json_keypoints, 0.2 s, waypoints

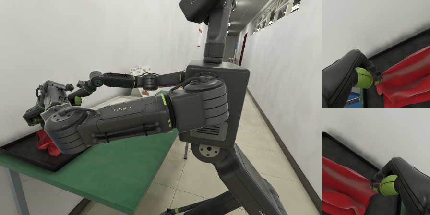R 681 -114 885, 9 15 -98, 100 -1 8, 0, tips 16 38 126, 19 52 126, 6 45 63, -10 43 56, -22 41 51. L 679 71 883, 7 -15 -99, -100 1 -7, 0, tips 15 -37 125, 17 -51 126, 6 -45 63, -10 -43 56, -22 -42 51. Base. Camera 71 618 1235, 18 -93 -33, -98 -21 6
{"right": {"points": [670.3, -132.3, 1003.3, 670.6, -113.7, 884.3, 690.5, -113.9, 886.0], "thumb": [16.2, 38.1, 125.6], "index": [18.5, 51.9, 125.9], "middle": [6.5, 45.2, 62.6], "ring": [-10.1, 42.5, 55.9], "little": [-21.7, 41.3, 50.9]}, "left": {"points": [670.7, 88.3, 1001.7, 668.9, 70.9, 882.5, 688.8, 70.7, 883.9], "thumb": [15.0, -37.5, 125.4], "index": [16.6, -51.4, 125.6], "middle": [6.2, -45.0, 62.5], "ring": [-9.8, -43.0, 55.7], "little": [-21.8, -41.6, 51.0]}, "base": [0.0, 0.0, 0.000]}

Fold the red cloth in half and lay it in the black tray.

{"right": {"points": [670.2, -132.4, 1003.9, 670.5, -113.8, 884.9, 690.5, -114.1, 886.6], "thumb": [16.7, 54.7, 120.4], "index": [19.2, 38.4, 121.1], "middle": [6.5, 44.4, 62.7], "ring": [-10.6, 41.9, 56.3], "little": [-21.2, 40.9, 51.4]}, "left": {"points": [671.1, 88.3, 1001.4, 669.1, 70.9, 882.3, 689.1, 70.8, 883.6], "thumb": [16.1, -53.0, 120.4], "index": [18.9, -38.6, 121.1], "middle": [6.2, -44.7, 63.1], "ring": [-9.9, -43.2, 55.3], "little": [-21.4, -41.6, 51.1]}, "base": [0.1, 0.0, 0.000]}
